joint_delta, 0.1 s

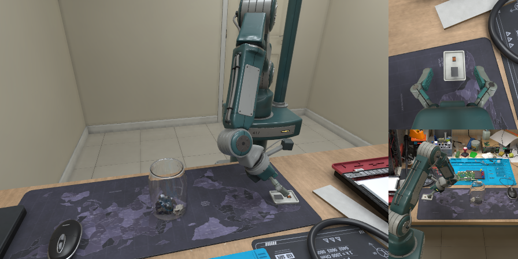R joints 28 46 105 48 62 31, 474 -87 802, 6 71 -70, 100 -8 0, 70. Camera 964 -401 1232, -89 12 -44, 14 99 0

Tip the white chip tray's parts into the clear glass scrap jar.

R495513501510486487493
